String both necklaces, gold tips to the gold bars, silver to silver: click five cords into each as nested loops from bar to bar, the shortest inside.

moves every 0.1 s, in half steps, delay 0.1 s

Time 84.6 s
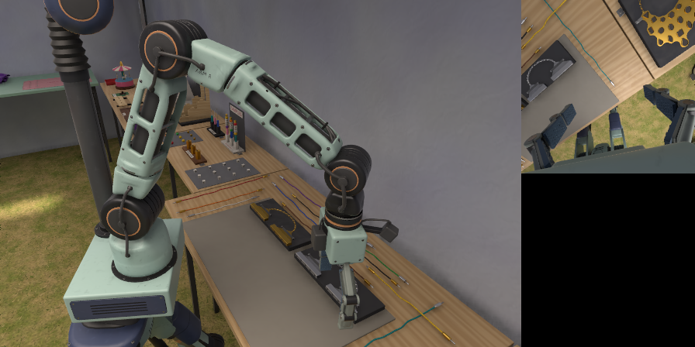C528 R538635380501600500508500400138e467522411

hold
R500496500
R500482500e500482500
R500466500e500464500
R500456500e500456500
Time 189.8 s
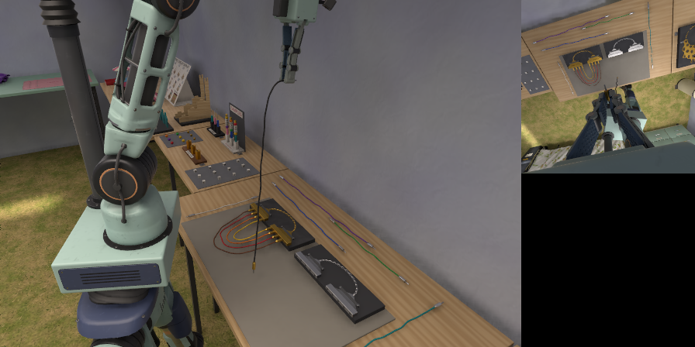C528 R519552474488599493547499412008e463498423

R494536476491500512500
R498520489495500509500
hold
hold
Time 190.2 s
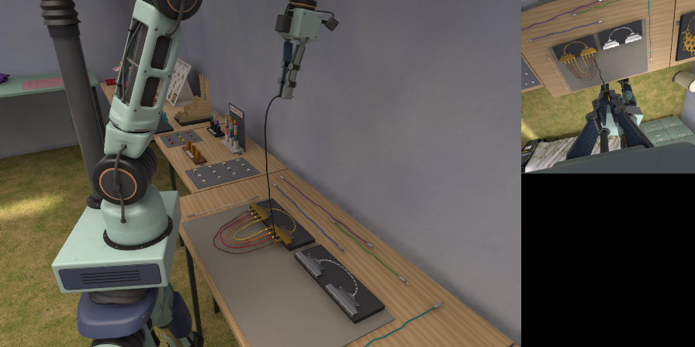C528 R519557471482598489547498412008e465499422

hold
hold
hold
R489512496495500509500
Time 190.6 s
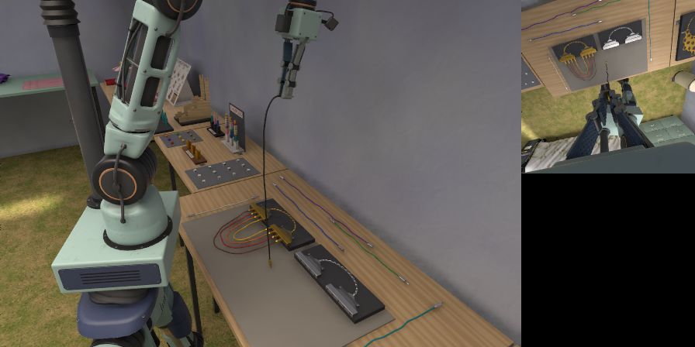C528 R519557471482598489547498412008e465499422

R474528490488500515500
R450552486484500520500
R425572483482500519500
R409584492482498515500
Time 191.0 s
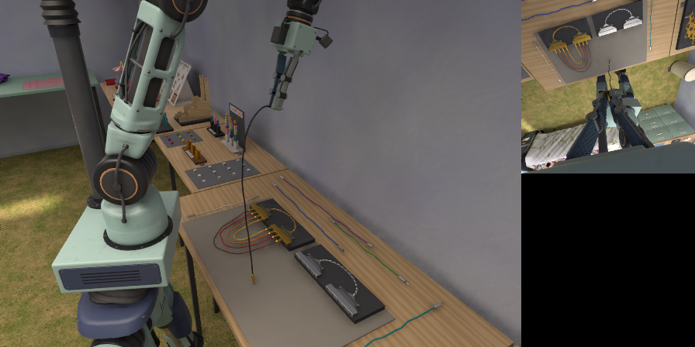C528 R508568468470593479547495412008e466499423

R401590504481498510500e488496509
R404590522482498502500
R408588535485496494500
R416586550492496486500
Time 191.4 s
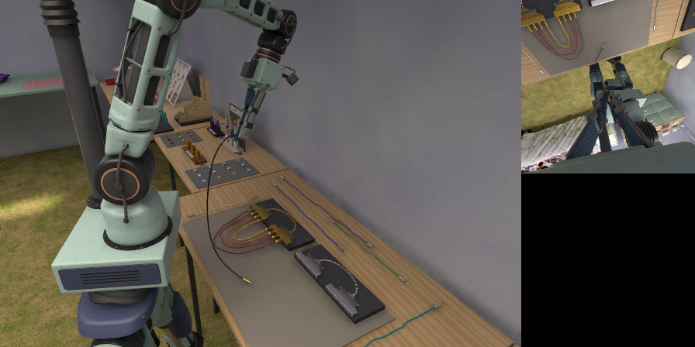C528 R487588472468588465550484415008e464499427

R423586564501496481500
R432584575508498479500
R442582583515498478500
R455584588523500479500
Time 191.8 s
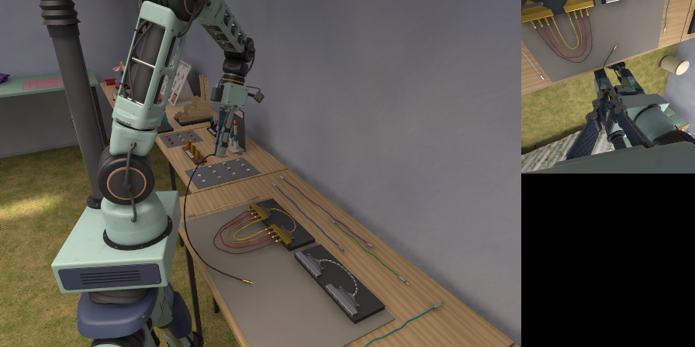C528 R471607488483593466549478416008e465501437

R468584593528500481500
R482588596533500485500
R493588593535500487500e523524541
R506590594532500488500
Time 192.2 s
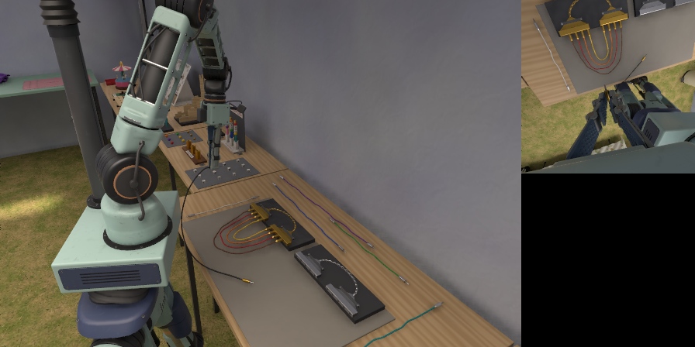C528 R466626508495599486547490412008e469506447

R519592592527500491500
R532596588518500496500
R540602583511500498500
R540612570
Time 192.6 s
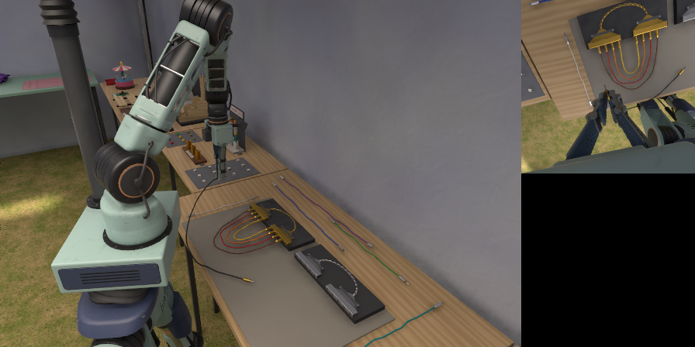C528 R472651529499600499547500412008e477519463

R535616555
R531620543e525590567
R526610529e519582552
R520584516e510560536
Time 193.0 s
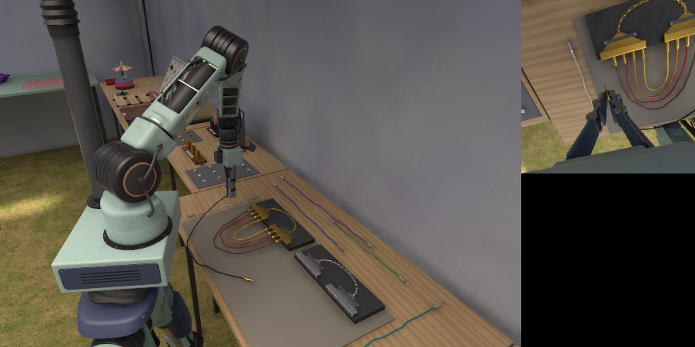C528 R476673536499600499547500412008e483539478

R515550512e505536521
R511522506e503518510
Re501504503
hold
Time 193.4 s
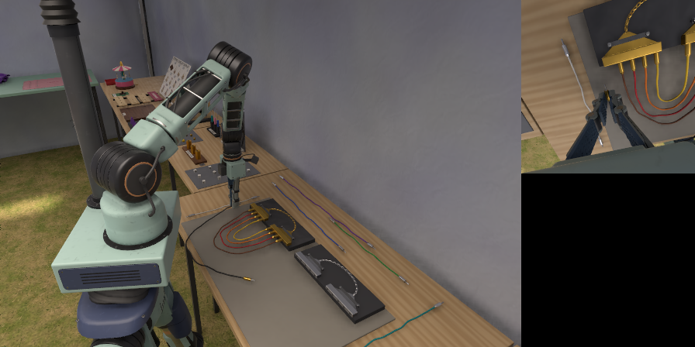C528 R478680538499600500547500412008e483544481

hold
hold
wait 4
R511504500
R522510497
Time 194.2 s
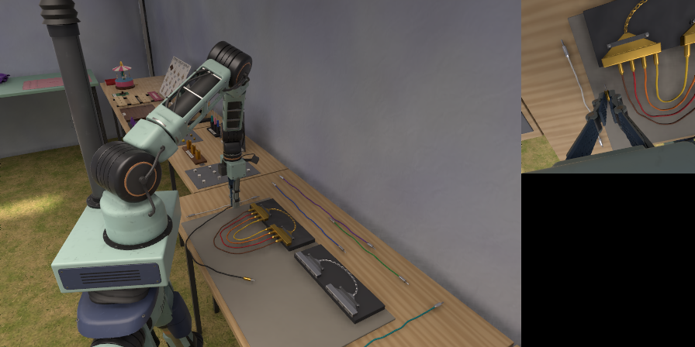C528 R479680538500600500547500412008e484544481

R531514496
R534514495
R528510500
R521502508501500498500
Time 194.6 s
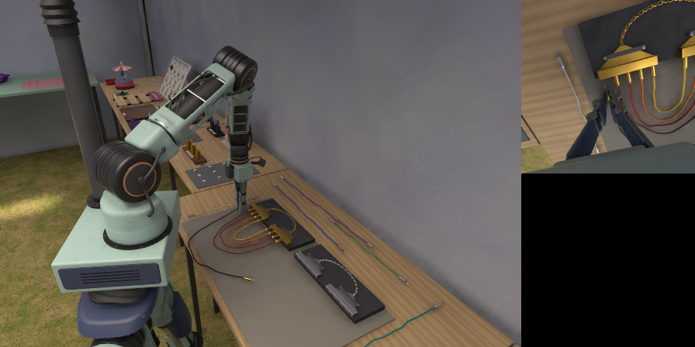C528 R486683537499600500547500412008e487547480

R519500511
R518500509
R521498512501500498500
R525498513504500495500
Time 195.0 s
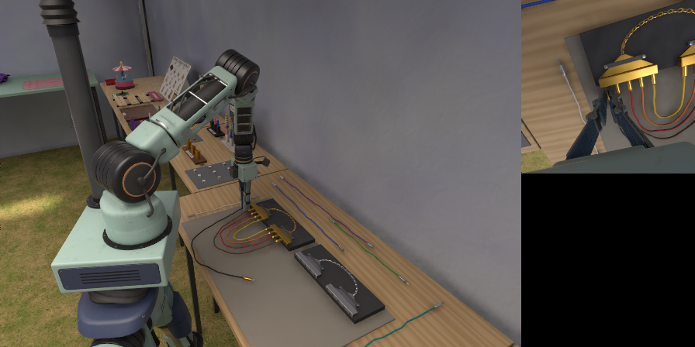C528 R489683539500600499547499412008e488549480

R526498516
R532496518505500493500
hold
hold
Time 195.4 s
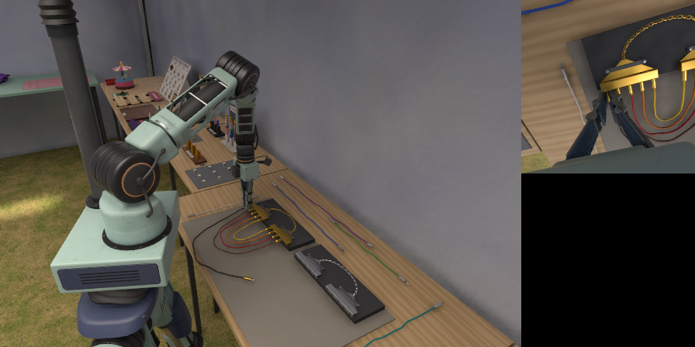C528 R490683540501600500547499412008e488550480

R509496505503500497500
R497498501502500501500
R496498499e507500494
Re506502496
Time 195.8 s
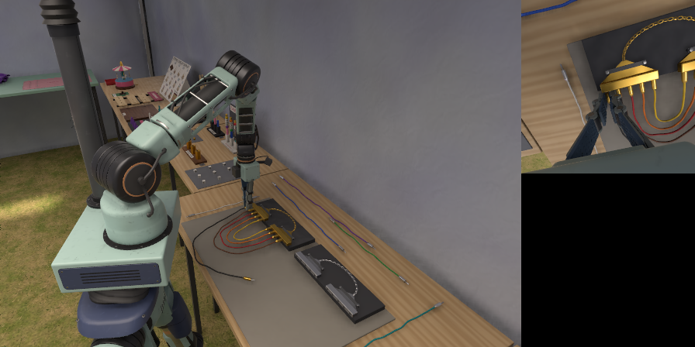C528 R490683540500600500547500412008e489549479

hold
hold
R496498499499500502510
R496498499499500502505
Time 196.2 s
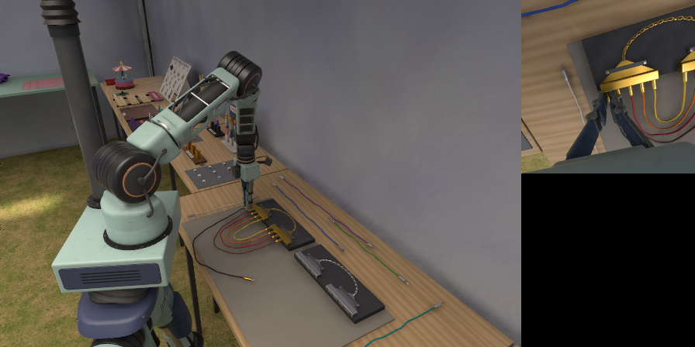C528 R490683539500600500547500412010e489550479

hold
hold
hold
hold
R489500496
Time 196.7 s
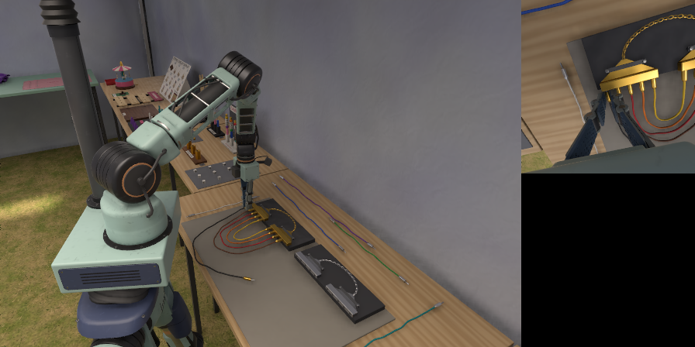C528 R490683539500600500547500412013e489549479

R471500485
R470500483
R484500492
hold
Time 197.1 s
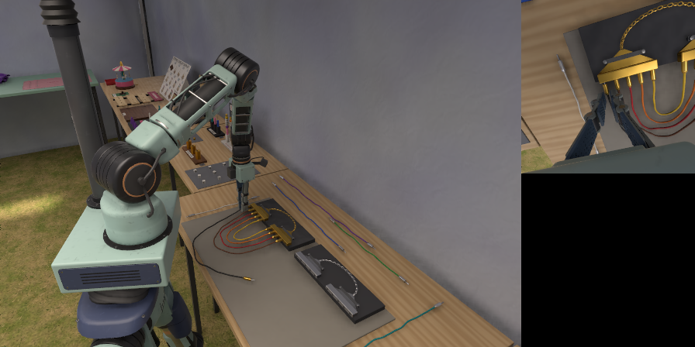C528 R485683537500600500547500412013e487547479

hold
R501500498500500500487
hold
R500500500
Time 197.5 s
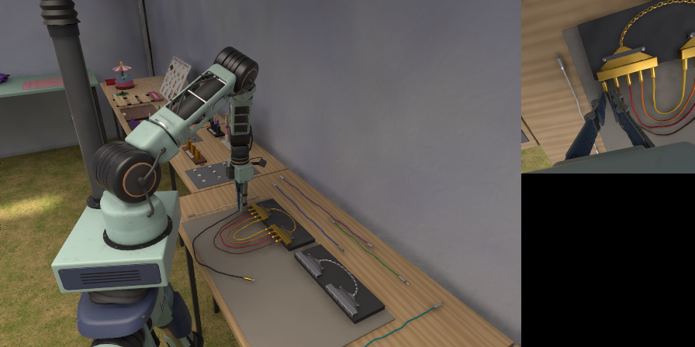C528 R485683537500600500547500412007e487547479

hold
hold
hold
R509498505501500498500
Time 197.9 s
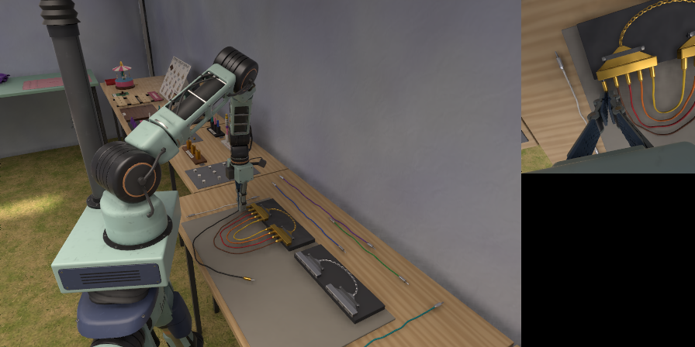C528 R484683537500600500547500412003e487547479

R523498513502500494500
R535496519505500493500
R544496525505502491500
R543496522505502491500
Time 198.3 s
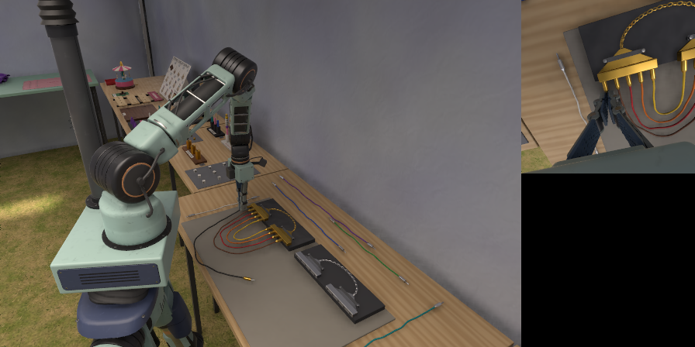C528 R485683537500600499547499412003e487548480

R543496522508500490500
R532496516507500494500
R512498507503502499500
R502498501503502499510
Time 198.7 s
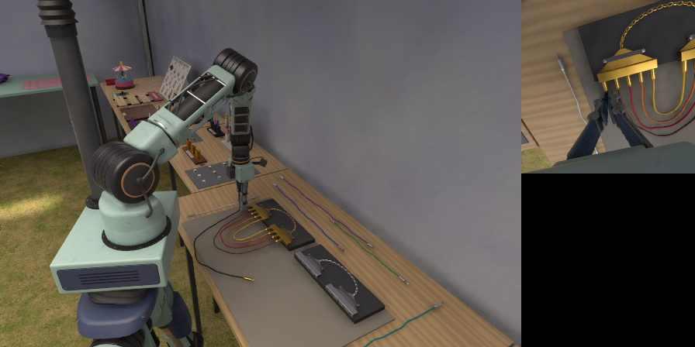C528 R485683537499600499546500411003e488548480

R502500501503500499507
hold
hold
R500490500
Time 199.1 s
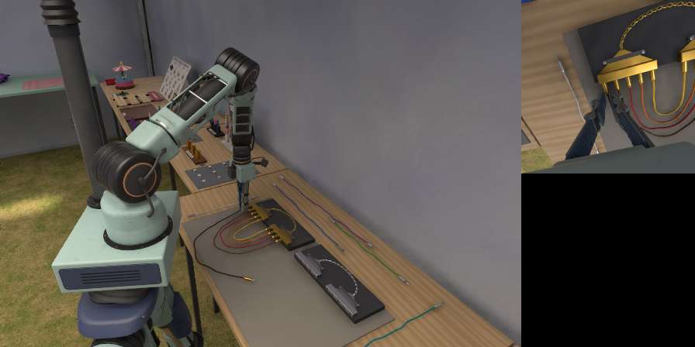C528 R486683537499600500546500411013e488547479

R504474501
R514460507500500500503
R525450513
R524458515
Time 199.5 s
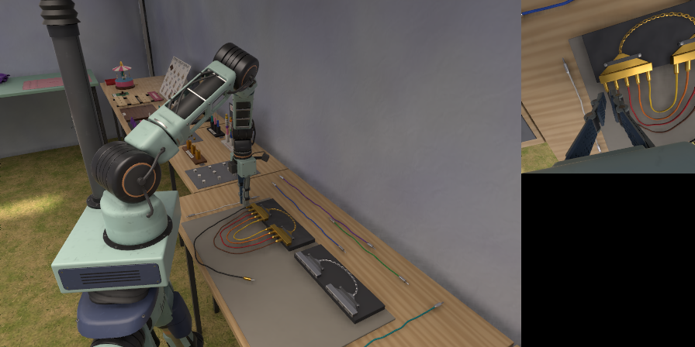C528 R489675539500600500547500411016e488543477

R514480507
hold
R498500499
R498500499
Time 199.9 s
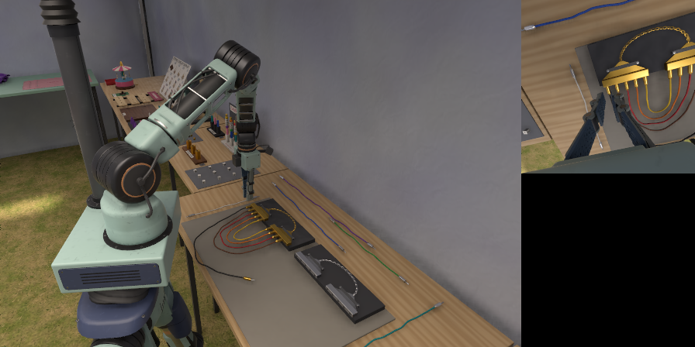C528 R491672540500600500547500411016e488543476

hold
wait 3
R498502499
hold
hold
